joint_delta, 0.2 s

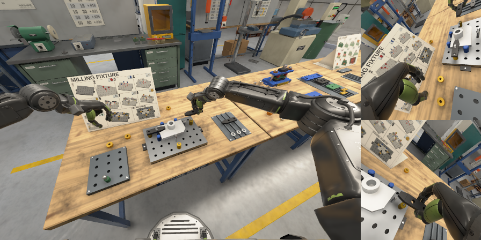R joints 88 33 -93 89 63 -57 44, 596 -98 129, 1 -1 -100, 94 34 0, 20, tips 15 30 124, 23 65 125, 7 65 125, -10 42 56, -22 41 51. L joints 113 75 -117 106 90 -47 7, 490 335 161, -1 0 -100, -91 42 0, 29, tips 15 -25 124, 23 -69 125, 6 -69 126, -10 -40 66, -21 -39 60. Torso joints 459. Base. Head -1 46. Camera 104 0 569, 69 -1 -72, -2 -100 0

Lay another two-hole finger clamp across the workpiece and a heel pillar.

R503462491511479483554485t502523492i499489497m499488495r500500500l500500500 L504500502500502495500500t500500500i500499500m500500500r500500500l500500500 T497 B500500500
